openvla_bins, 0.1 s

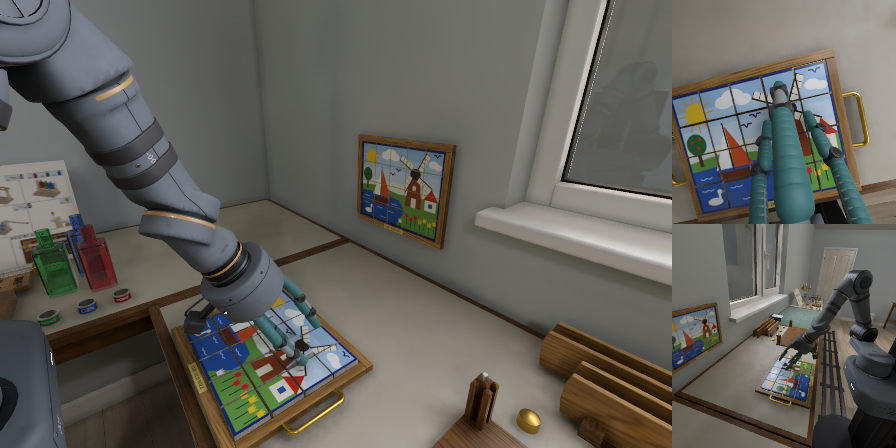R -66 199 548, 39 70 60, 87 -8 -48, 61. Base. Camera 431, -1 -93 -37

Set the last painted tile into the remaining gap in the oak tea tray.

128 128 128 128 129 128 151 128 128 128
